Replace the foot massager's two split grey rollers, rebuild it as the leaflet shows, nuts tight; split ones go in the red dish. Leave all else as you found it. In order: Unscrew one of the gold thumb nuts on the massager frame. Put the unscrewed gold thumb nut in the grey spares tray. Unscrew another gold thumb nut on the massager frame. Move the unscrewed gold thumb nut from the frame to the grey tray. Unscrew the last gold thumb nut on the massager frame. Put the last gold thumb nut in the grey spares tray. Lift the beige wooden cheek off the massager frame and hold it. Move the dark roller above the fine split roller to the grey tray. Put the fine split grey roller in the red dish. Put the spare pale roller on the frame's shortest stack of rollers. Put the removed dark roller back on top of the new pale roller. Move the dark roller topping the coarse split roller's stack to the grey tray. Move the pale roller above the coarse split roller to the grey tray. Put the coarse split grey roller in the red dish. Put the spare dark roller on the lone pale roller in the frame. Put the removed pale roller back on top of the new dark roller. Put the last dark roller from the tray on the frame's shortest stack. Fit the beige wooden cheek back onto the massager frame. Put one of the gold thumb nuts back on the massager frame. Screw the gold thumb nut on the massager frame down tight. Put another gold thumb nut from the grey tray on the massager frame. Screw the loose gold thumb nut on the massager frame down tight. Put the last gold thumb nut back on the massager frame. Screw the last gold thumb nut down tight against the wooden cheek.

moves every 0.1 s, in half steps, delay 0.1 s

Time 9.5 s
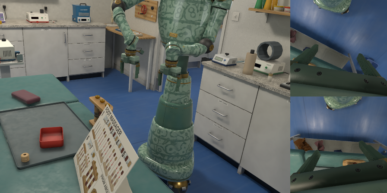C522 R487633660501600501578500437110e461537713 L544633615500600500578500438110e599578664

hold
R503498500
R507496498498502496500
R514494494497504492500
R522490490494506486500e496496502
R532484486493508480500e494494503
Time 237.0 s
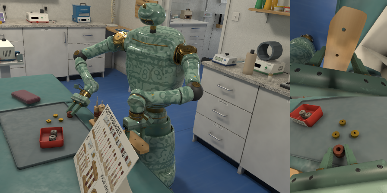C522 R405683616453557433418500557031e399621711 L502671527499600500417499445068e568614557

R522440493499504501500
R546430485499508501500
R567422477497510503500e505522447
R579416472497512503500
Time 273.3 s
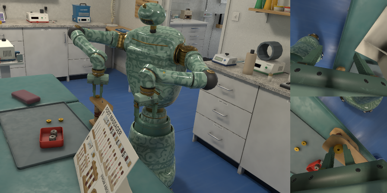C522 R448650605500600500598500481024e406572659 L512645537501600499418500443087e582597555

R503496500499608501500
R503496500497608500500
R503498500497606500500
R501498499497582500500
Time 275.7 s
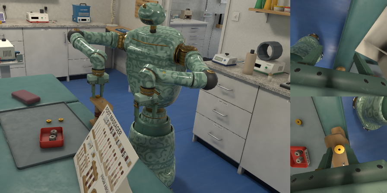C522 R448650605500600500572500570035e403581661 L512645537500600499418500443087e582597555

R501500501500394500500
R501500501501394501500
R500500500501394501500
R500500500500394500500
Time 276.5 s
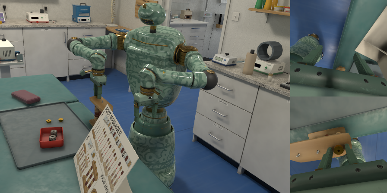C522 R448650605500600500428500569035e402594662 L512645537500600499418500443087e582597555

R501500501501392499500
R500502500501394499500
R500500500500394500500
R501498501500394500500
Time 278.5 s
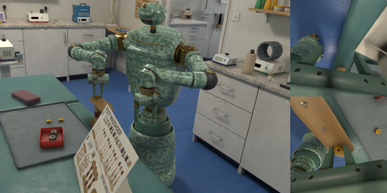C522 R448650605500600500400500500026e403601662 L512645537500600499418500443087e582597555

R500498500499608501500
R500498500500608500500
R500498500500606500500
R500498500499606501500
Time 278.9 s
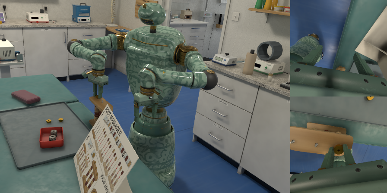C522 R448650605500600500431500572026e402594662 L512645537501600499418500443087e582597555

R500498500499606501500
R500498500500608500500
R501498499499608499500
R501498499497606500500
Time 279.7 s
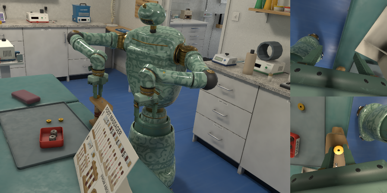C522 R448651605500600500576500566025e403580660 L512645537500600499418500443087e582597555

R501498499500606500500
R501498499500606500500
R501498499497606500500
R500498500497606500500
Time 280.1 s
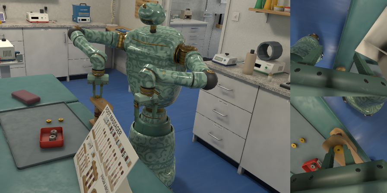C522 R448651605500600500600500492025e405574659 L512645537501600499418500443087e582597555

R501498501500608500500
R501498501500608500500
R503498500499606501500
R503496500497606500500
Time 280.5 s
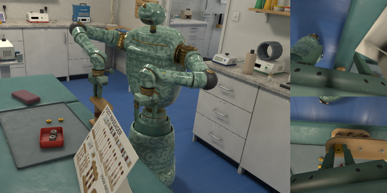C522 R448651605500600500563500422024e408567658 L512645537501600499418500443087e582597555

R501498499497582500500
R501496499500540500500
hold
hold
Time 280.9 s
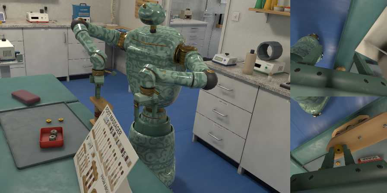C522 R448651605500600501529501404024e410563657 L512645537501600499418500443087e582597555

hold
R500498500499498499511
hold
hold
hold
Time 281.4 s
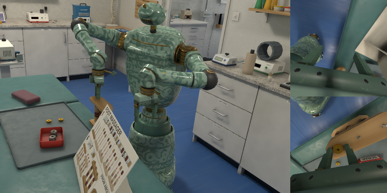C522 R448650605500600500530500404035e409563658 L512645537500600499418500443087e582597555

R501500501500476500500
R501500501500434500500
R500500500500404500500
R499500501501394501500
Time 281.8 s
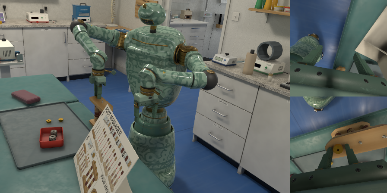C522 R448650605500600500566500425035e407567658 L512645537500600499418500443087e582597555

R500500500501392501500
R501500501500392500500
R500500503500394500500
R500500503500394500500
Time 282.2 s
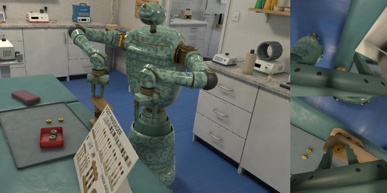C522 R448650605500600500600500496035e405574660 L512645537500600499418500443087e582597555

R500498500501394501500
R500498500501394501500
R501500501500392500500
R501500501500394500500
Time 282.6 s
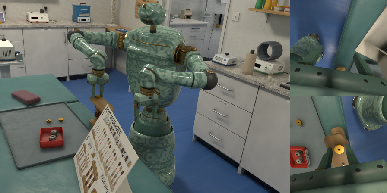C522 R448650605500600500572500569035e403581661 L512645537500600499418500443087e582597555

R501500501501392501500
R500500500501394501500
R500500500501394499500
R501500501501394499500
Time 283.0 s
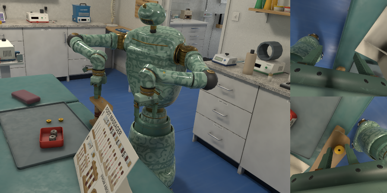C522 R448650605500600500500500600035e402588661 L512645537500600499418500443087e582597555

R501500501500392500500
R501500501500392500500
R500500503500394500500
R499500501500394500500
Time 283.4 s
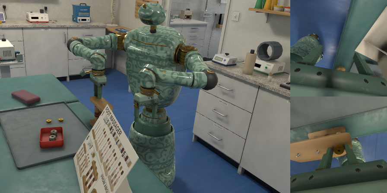C522 R448650605501600500427500569035e402594662 L512645537500600499418500443087e582597555

R500498500500394500500e504536501
R501500501501392501500
R501500501501394501500
R501500501500394500500
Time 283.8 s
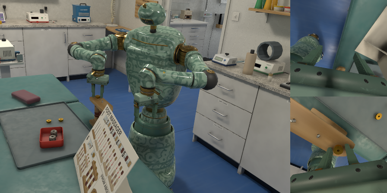C522 R448650605500600500400500496035e403601662 L512645537500600499418500443087e582597555

R500500500500394500500
R500500500500394500500
R501500501501416499500
R501498501500458500500
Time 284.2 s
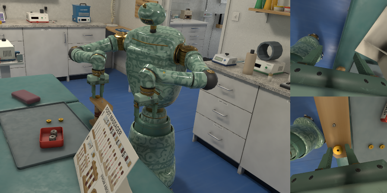C522 R448650605500600500429500429035e404607662 L512645537500600499418500443087e582597555

hold
hold
R500500500500502500481
hold
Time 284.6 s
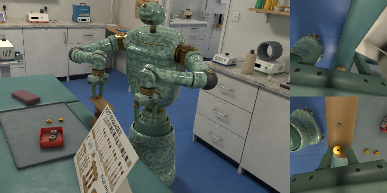C522 R448650605500600500432500426025e404607662 L512645537500600499418500443087e582597555

hold
hold
R499500501500526500500
R499500501500570500500
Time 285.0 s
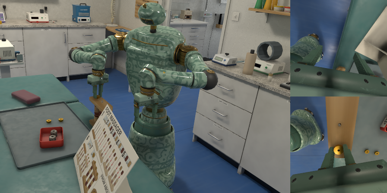C522 R448650605500600500427500432025e404607662 L512645537500600499418500443087e582597555

R499500501500600500500e494476497
R500500500500610500500
R500500500499610501500
R500498500499612501500
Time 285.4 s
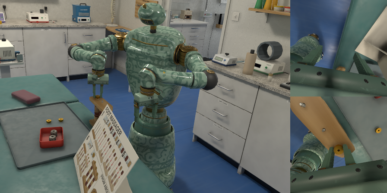C522 R448651605500600500400500504025e403600662 L512645537500600499418500443087e582597555

R499498501499612501500
R500498500499612501500
R500498500499610501500
R500498500497612500500
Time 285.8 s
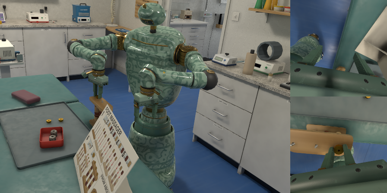C522 R448651605500600500436500577025e402593661 L512645537500600499418500443087e582597555

R500498500497612500500
R500498500499610499500
R500498500500610500500
R501498499499612501500
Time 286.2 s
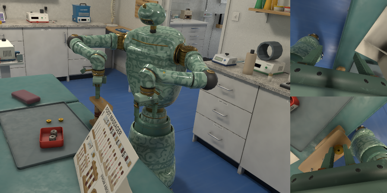C522 R448651605500600500514500599025e402586661 L512645537501600499418500443087e582597555

R501498499499610501500
R501498499497610500500
R500498497497610500500
R500498497497612500500
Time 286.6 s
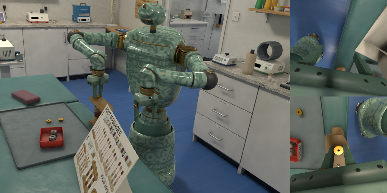C522 R448651605500600500583500556025e403580660 L512645537501600499418500443087e582597555

R501498499499588501500
R503498500500542500500
R503498500500510500500
hold
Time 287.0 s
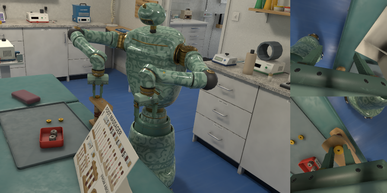C522 R448651605500600500598500519025e404576660 L512645537501600499418500443087e582597555

R501498499
R501498499499506501500
R501498499499520501500
R503498500500530500500
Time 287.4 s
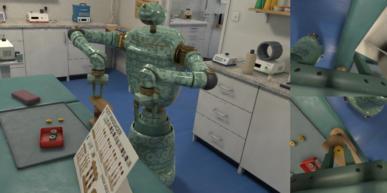C522 R447651605500600500599500512025e404576660 L512645537501600499418500443087e582597555

R503498500500534500500
R503498500499534501500
R501498499499534501500
R501498499500534500500
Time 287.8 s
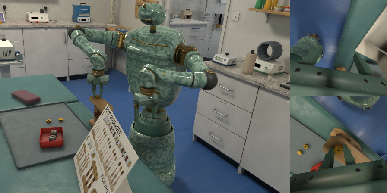C522 R447651605500600500599500486025e405573659 L512645537501600499418500443087e582597555

R501498499500534500500
R503498500499528501500
R500500500500498500500
hold
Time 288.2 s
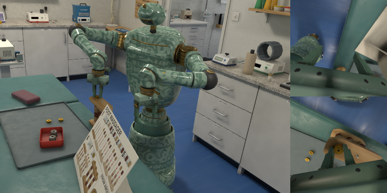C522 R448651605500600500596500471025e405572659 L512645537500600499418500443087e582597555

hold
hold
hold
R501500501500510500500
R501500501500524500500
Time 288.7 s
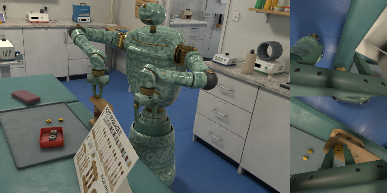C522 R448651605500600500596500473025e405572659 L512645537500600499418500443087e582597555

R501500501500530500500
R501500501500530500500
R500502500500530500500
R500502500500528500500
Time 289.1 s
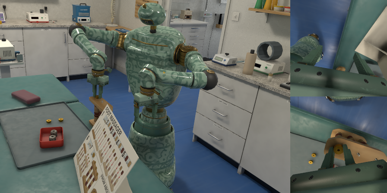C522 R448651605500600500589500454025e406570659 L512645537500600499418500443087e582597555

R501502501500518500500
hold
hold
hold
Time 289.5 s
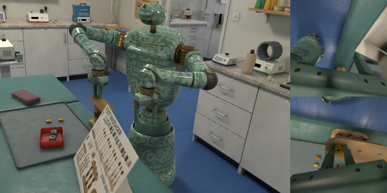C522 R447651605501600501584500445025e406570659 L512645537500600499418500443087e582597555

R500498500500500500500
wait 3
R501498501500500500515
hold
hold
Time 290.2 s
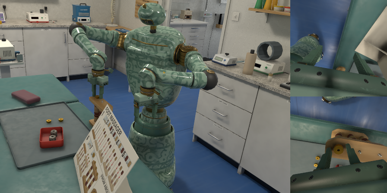C522 R448651605501600501584500445040e406570659 L512645537500600499418500443087e582597555

R500500500
R500494500
R501478501499502501500
R499466499
R490470491499496501500
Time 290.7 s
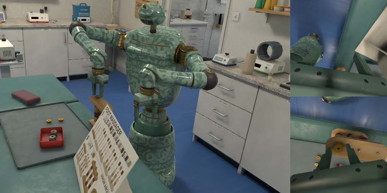C522 R447647605500600500583500444040e407567659 L512645537500600499418500443087e582597555

R472478480499490501500
R449486473499480501500
R429500471496468502500
R412520475496458502500
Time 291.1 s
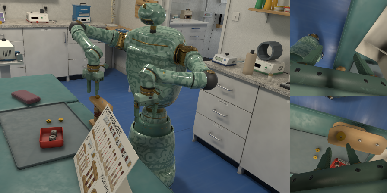C522 R437644599499600498591500458040e405569662 L512645537500600499418500443087e582597555

R401538481499450501500
R397552488499446501500
R398564494500444500500
R401570499501444501500
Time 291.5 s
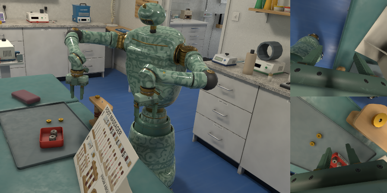C522 R416655595501600497600499496040e400583666 L512645537500600499418500443087e582597555

R402576503501444501500
R407578505501444501500
R408578503501444501500
R412578501500444503500
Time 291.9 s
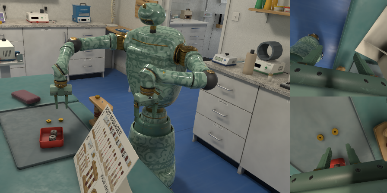C522 R395671595502600499593499537040e400597665 L512645537500600499418500443087e582597555

R424572501500450503500
R441556500500462503500
R460536499500474503500
R483516498
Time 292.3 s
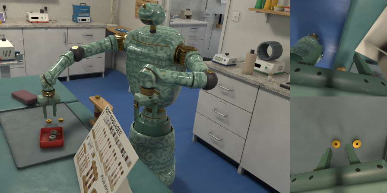C522 R382684595501600500578499563040e406607660 L512645537501600499418500443087e582597555

hold
hold
hold
hold
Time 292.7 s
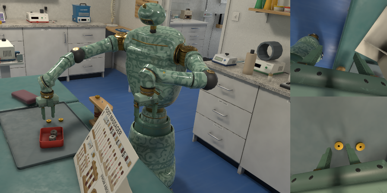C522 R381684595500600500577500563040e406607659 L512645537500600499418500443087e582597555

hold
R500500500
R499500501
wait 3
R503510503501494501500
